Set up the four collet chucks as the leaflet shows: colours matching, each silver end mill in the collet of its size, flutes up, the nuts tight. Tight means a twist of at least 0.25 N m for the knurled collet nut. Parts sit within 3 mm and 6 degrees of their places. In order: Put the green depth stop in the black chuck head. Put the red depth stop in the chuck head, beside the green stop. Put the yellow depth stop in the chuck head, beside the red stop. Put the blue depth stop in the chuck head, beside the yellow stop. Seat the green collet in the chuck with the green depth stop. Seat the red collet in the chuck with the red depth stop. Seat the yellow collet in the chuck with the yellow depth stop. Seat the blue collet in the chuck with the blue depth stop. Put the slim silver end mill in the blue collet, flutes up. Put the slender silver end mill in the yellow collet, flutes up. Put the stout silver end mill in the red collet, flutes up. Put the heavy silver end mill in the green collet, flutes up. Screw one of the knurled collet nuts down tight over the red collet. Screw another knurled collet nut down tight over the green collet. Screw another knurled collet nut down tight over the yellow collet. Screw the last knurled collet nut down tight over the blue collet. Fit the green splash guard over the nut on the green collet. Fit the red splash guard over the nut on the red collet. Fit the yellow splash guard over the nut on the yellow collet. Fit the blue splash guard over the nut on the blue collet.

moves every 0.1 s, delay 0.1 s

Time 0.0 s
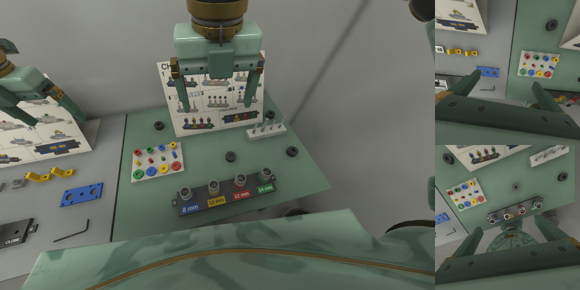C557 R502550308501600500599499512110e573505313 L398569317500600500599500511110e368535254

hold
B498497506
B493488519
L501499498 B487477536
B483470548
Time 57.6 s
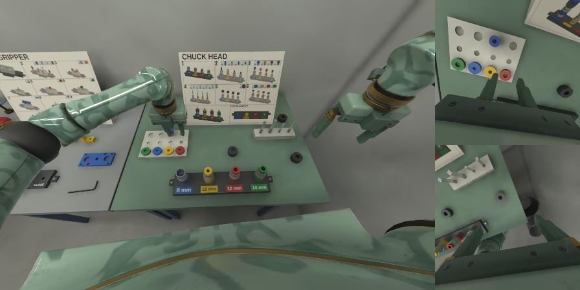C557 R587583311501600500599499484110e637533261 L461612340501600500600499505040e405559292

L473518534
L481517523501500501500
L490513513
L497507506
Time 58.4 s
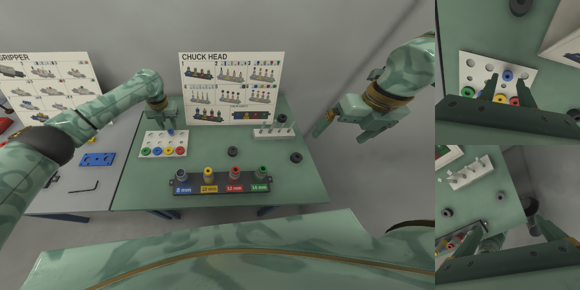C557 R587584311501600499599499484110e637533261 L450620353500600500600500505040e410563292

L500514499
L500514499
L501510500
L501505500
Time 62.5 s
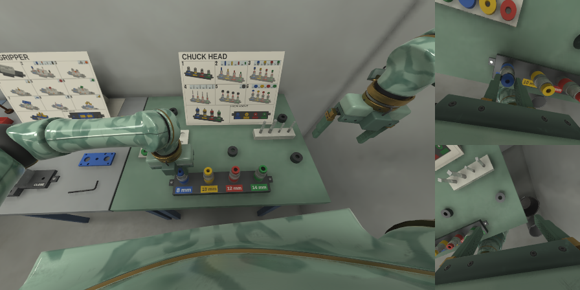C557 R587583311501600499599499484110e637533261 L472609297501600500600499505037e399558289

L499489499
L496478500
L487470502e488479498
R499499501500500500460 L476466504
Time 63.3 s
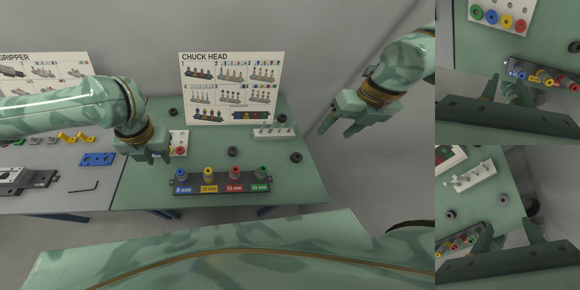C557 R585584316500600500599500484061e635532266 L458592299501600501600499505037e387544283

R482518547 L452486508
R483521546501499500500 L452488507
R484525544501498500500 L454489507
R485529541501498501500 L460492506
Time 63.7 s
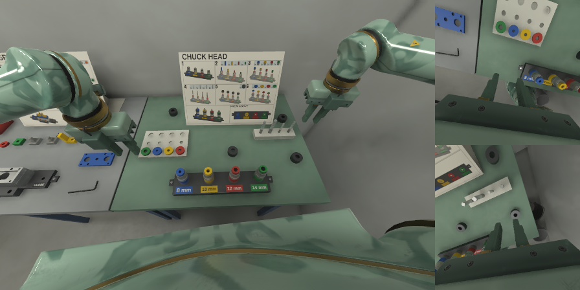C557 R578591336500600499599499486024e626530284 L438585303501600500600499505037e374541267

R487534535501498501500e477509527 L470495505
R490535527 L482497502
R494528516502499500500 L491498500
R498520507
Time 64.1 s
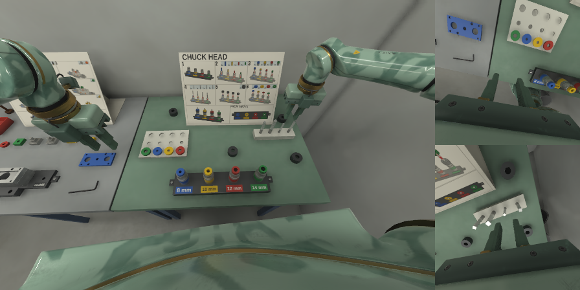C557 R572605351500600499599500489024e616535297 L425583305501600500600499505037e370539258

R500509502
hold
R500500499
hold
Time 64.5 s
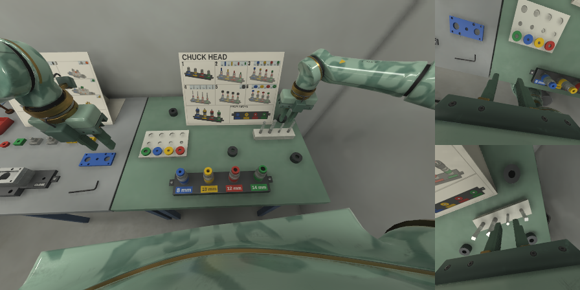C557 R572610353500600500599500489024e614537298 L424583305501600500600499505037e369539258

hold
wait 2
R501499499 L500500500
hold
hold
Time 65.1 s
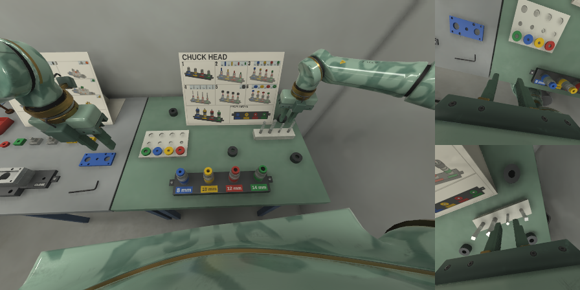C557 R572610353500600500599500489024e615537298 L424583305501600500600499505037e369539258

hold
R499506498
R498513496
R499518497
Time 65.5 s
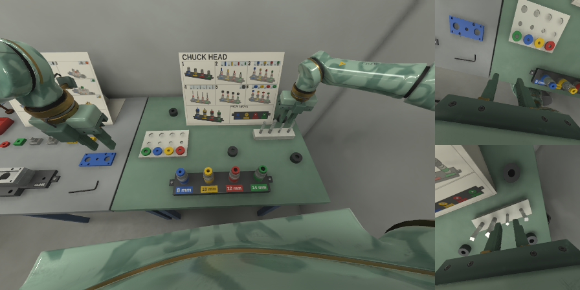C557 R572612352500600500599500489024e615538298 L424583305501600500600499505037e369539258

R500519499
R500516500
R500511499
R500505499500500500500
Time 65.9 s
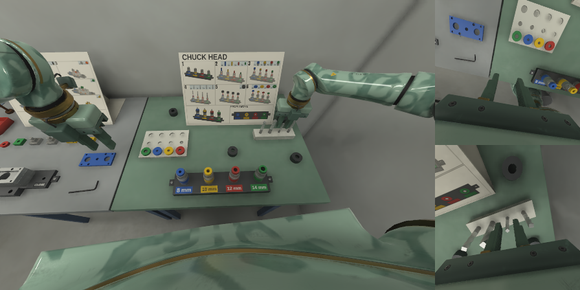C557 R572620352500600500599500489024e614541299 L424583305501600500600499505037e369539258

R500501499
hold
R500499500500500500476
hold
hold
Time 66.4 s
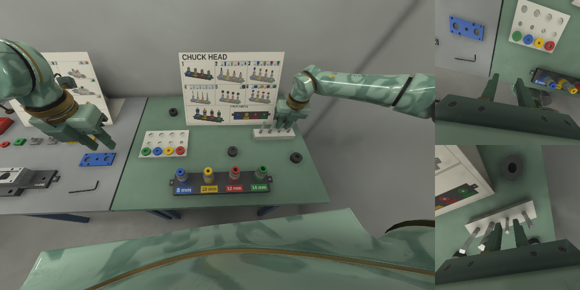C557 R572620352500600500599500489013e613542299 L424583305501600500600499505037e369539258

hold
R500498499
R500490499
R499479499499500500500
R497467499
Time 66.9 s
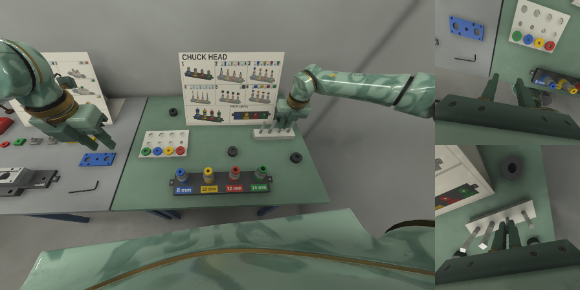C557 R572619352500600500599500489007e614541299 L424583305501600500600499505037e369539258

R494459497
R486454492
R477454486
R467459481
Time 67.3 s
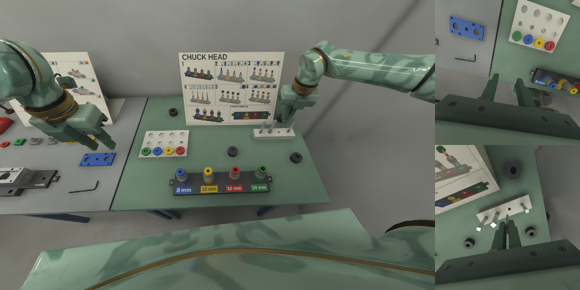C557 R568603350500600499599500489007e615534298 L424583305501600500600499505037e369539258

R461466478
R456473476
R453478474
R452483473
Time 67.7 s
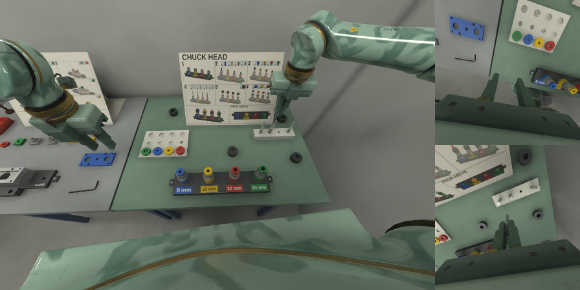C557 R553588342500600499599499489007e611527301 L424583305501600500600499505037e369539258

R452487472
R451489472
R451492472
R450494472
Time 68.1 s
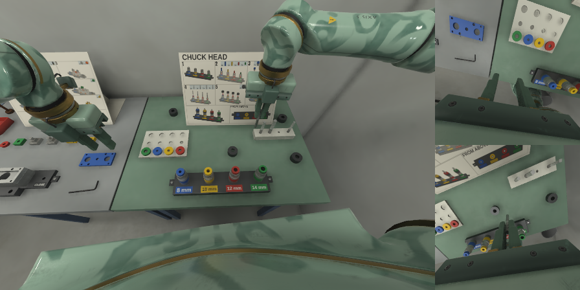C557 R532581330501600499599499489007e600524308 L424583305500600500600500505037e369539258

R450497472
R449499471
R450501471499500502500
R451502472
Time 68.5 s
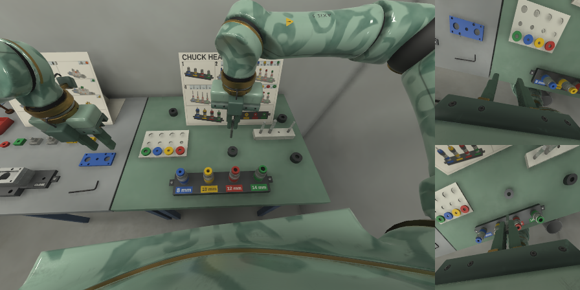C557 R511580319501600499599498489007e581523316 L424583305500600500600500505037e369539258

R451504472
R451507472
R452510472e448512500
R455514474e451515497
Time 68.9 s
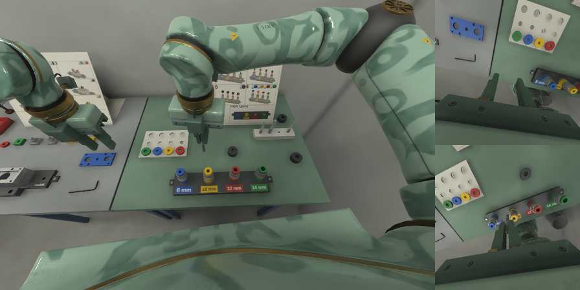C557 R490582307501600499599499489007e560525319 L424583305500600500600500505037e369539258

R461517478e459516495
R474517485
R486515492
R495508497
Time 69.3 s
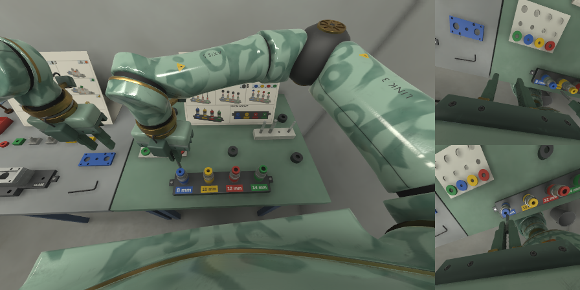C557 R474588298501600499599499489007e543530317 L424582305501600500600499505037e370539258

hold
R500500500
hold
R500501500
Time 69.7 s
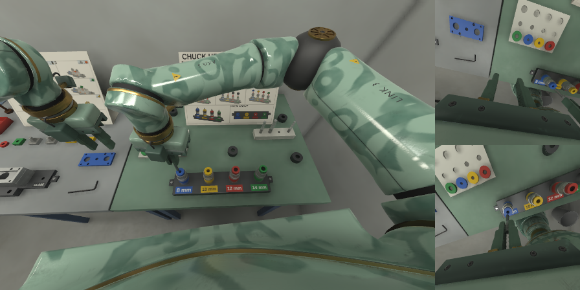C557 R472590297500600499599500489007e541532317 L424582305501600500600499505037e369539258

R501504501
R502508502
R502508502
R501507501
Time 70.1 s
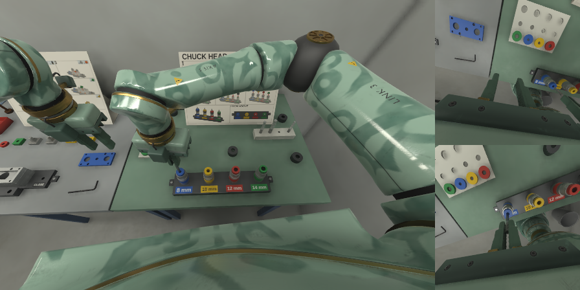C557 R473593298500600499599500489007e541533317 L424582305501600500600499505037e369539258

R500507499
R500509499
R500514499
R500518500
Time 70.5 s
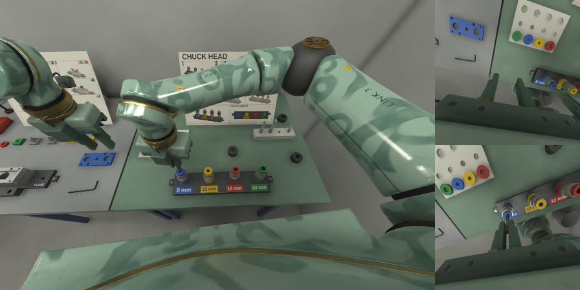C557 R473597298500600499599500489007e542535317 L424582305501600500600499505037e369539258

R500516500
R500512499
R500506499
hold
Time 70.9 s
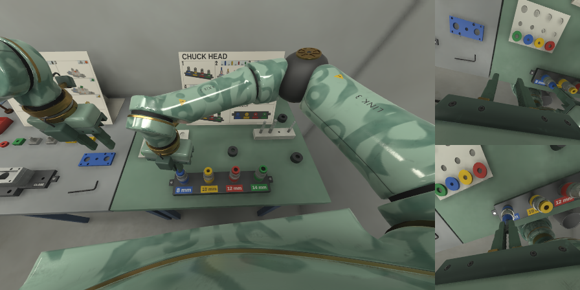C557 R473603298500600499599500489007e541539317 L424582305501600500600499505037e369539258

hold
R501500500500500500515
hold
hold
R500499499
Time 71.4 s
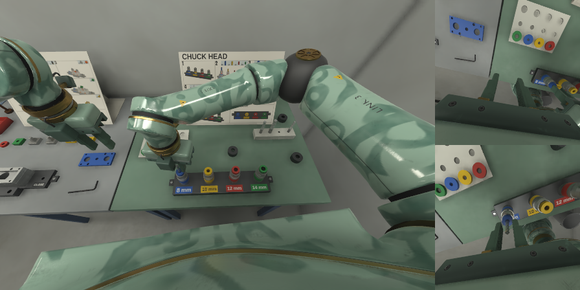C557 R473603298500600499599500489022e541540317 L424582305501600500600499505037e369539258

R500497499
R500488499
R502479500500500500504
R509478505
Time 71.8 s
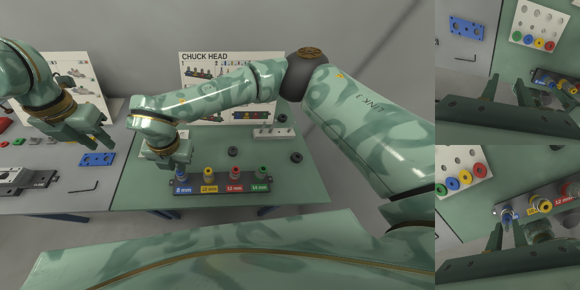C557 R473601297500600499599500489022e541538317 L424582305501600500600499505037e369539258

R519482510
R533488516e534494506
R544494522500501500500
R548499525
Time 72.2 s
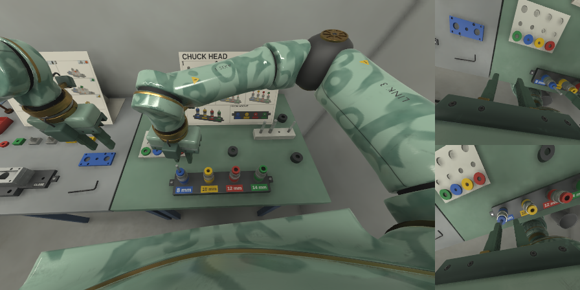C557 R481594302500600499599500489026e550533319 L424583305501600500600499505037e370539258

R549501525500501499500
R549502525500502499500
R549503525
R549504525500501499500
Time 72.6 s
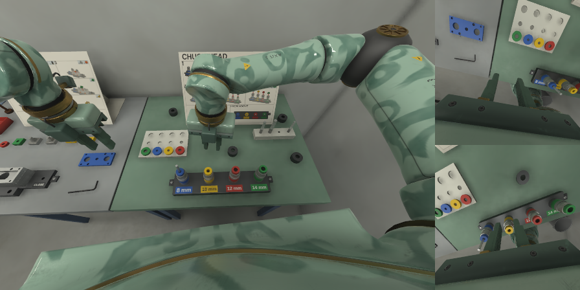C557 R501594312499600499599501487026e573532319 L424583305501600500600499505037e369539258

R549504525e543500487
R549504525500501499500e543501484
R549505524501502499500
R548505524
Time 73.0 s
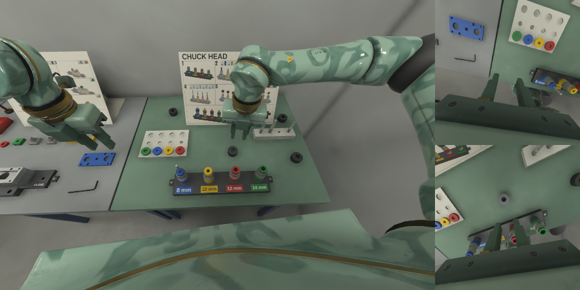C557 R522595322499600498599500486026e593532313 L424583305501600500600499505037e369539258

R548505525500501499500
R548506525500501499500
R548506524
R549507524500502499500
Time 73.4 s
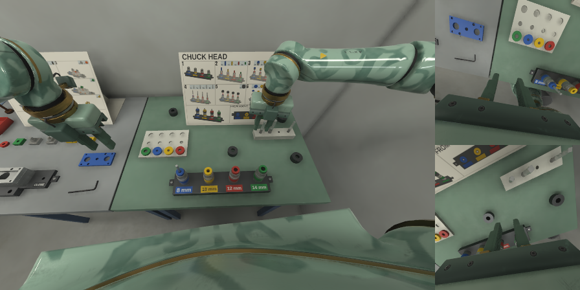C557 R543598333500600499599500484026e607531304 L424583305501600500600499505037e369539258

R548507524
R547508524
R546509523501501499500
R545511522
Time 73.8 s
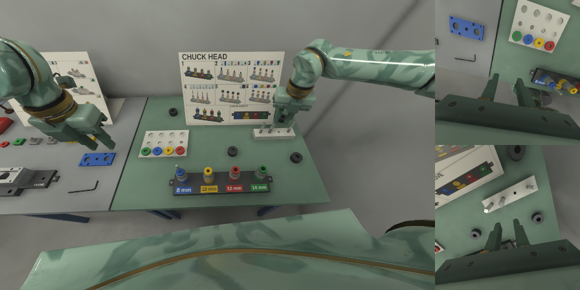C557 R563601343500600498598500483026e616532297 L424583305501600500600499505037e369539258

R541512520501501499500
R529511514500501500500
R516508508500501500500
R507504504
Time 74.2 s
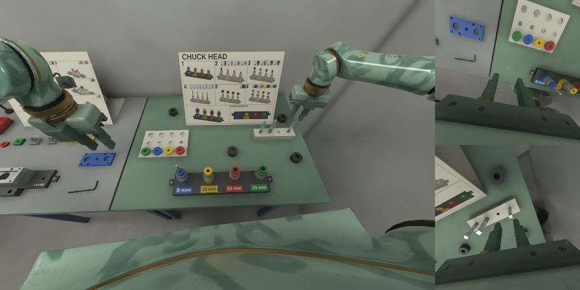C557 R580606351500600499598500481026e619534294 L424583305501600500600499505037e369539258

hold
hold
hold
hold
hold
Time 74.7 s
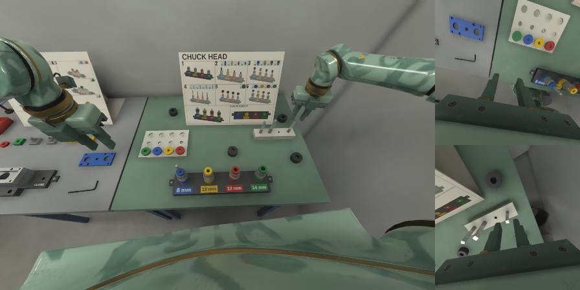C557 R582607352500600499598500480026e619535294 L424583305501600500600499505037e369539258

R499500500
hold
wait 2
R500506499
R500514499
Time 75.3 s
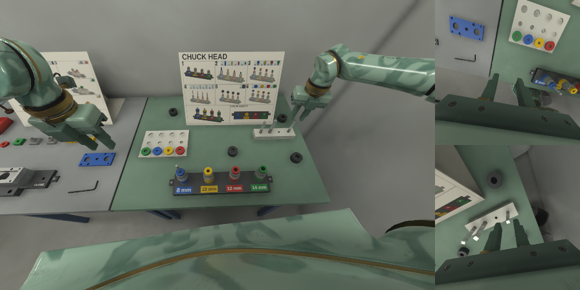C557 R582608353500600499598500480026e619535294 L424583305501600500600499505037e369539258

R500519499
R500520499
R500516499
R500510500
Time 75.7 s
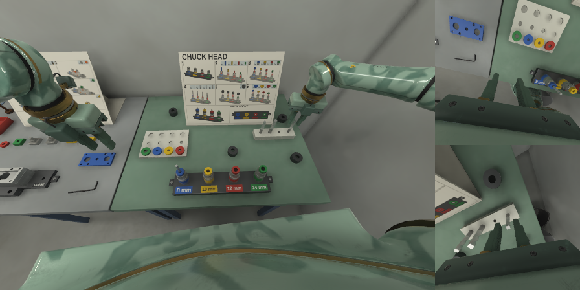C557 R582615352500600499598500480026e618538295 L424583305501600500600499505037e369539258

R500505500
hold
hold
R500499499500500500474
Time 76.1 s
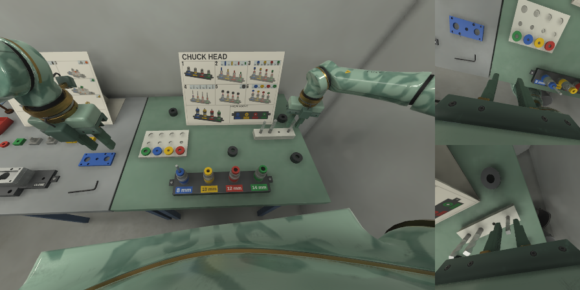C557 R582618352500600499598500480026e617539295 L424583305501600500600499505037e369539258

hold
hold
hold
R500498500
R500490500501500499500
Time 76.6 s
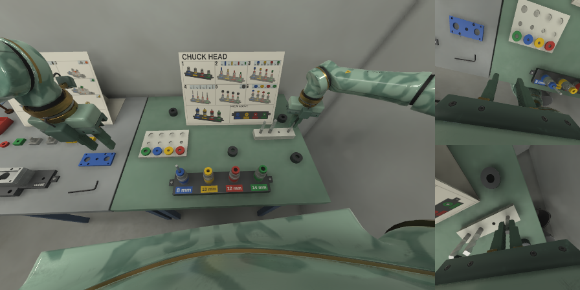C557 R582618352500600499598500480009e617539295 L424583305501600500600499505037e369539258

R500481499
R497475497
R491472494
R479472487
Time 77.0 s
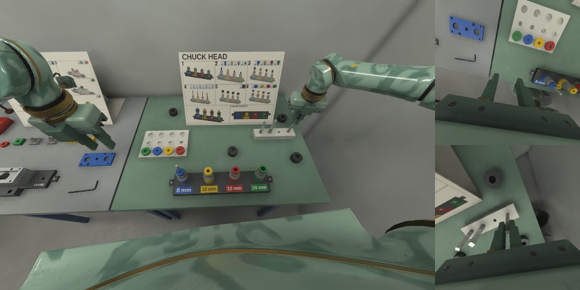C557 R581611352501600500598499480009e618536294 L424583305501600500600499505037e369539258

R468474480
R461478475
R457482473
R457485472
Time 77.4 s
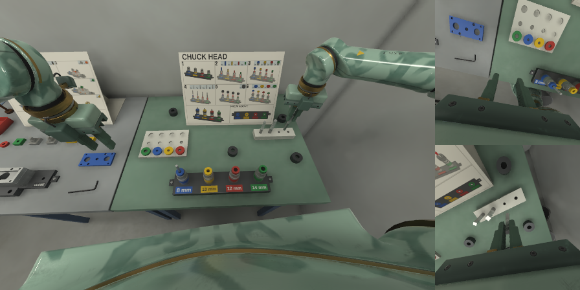C557 R569600344501600500598499480009e618532295 L424583305501600500600499505037e369539258

R456487472
R456489472
R455490471
R454491471
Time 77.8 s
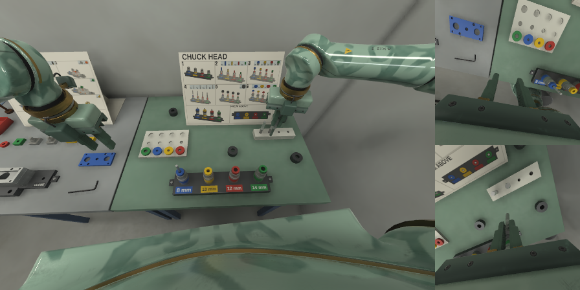C557 R551595333502600500598498480009e613530300 L424583305500600500600500505037e369539258

R455492471499500501500
R456493472
R455493471
R455494471
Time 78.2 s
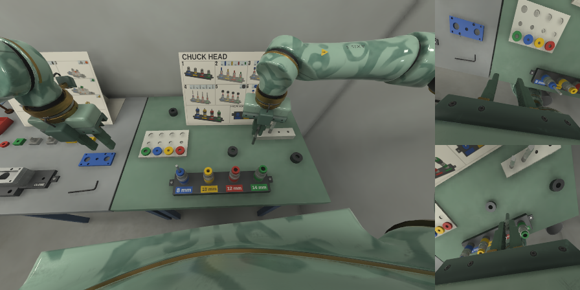C557 R532591321502600500598498480009e601529308 L424583305500600500600500505037e369539258

R455494471
R456495471
R456496470
R457497472
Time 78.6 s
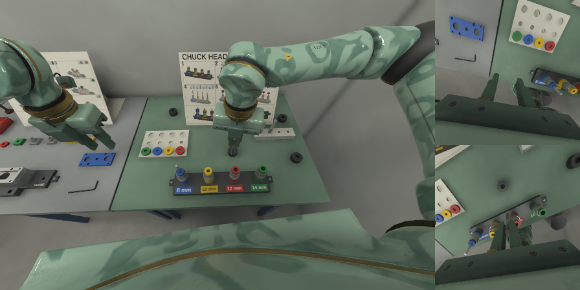C557 R513589309502600500598498480009e583529316 L424583305500600500600500505037e369539258

R461498475
R471499481
R483500488
R492501495
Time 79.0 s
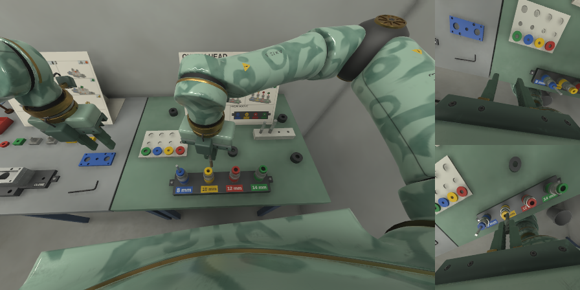C557 R497588299502600500598498481009e564529319 L424583305501600500600499505037e370539258

hold
hold
hold
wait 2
R502499500
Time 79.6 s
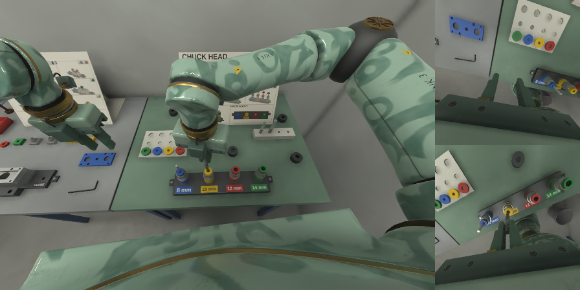C557 R494589298501600500598498480009e562530319 L424583305501600500600499505037e369539258

hold
hold
R500500499
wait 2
R501505500
